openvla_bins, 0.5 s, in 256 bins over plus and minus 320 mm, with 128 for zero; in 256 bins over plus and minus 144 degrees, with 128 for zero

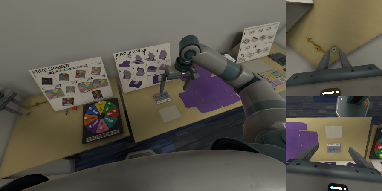R 172 -33 621, 0 55 83, -99 14 -9, 128. L -821 101 735, -10 53 84, -17 82 -54, 38. Base. Camera 1518, 0 -55 -83

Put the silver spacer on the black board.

128 128 128 128 128 128 255 128 134 138 128 128 128 75 128 128 128
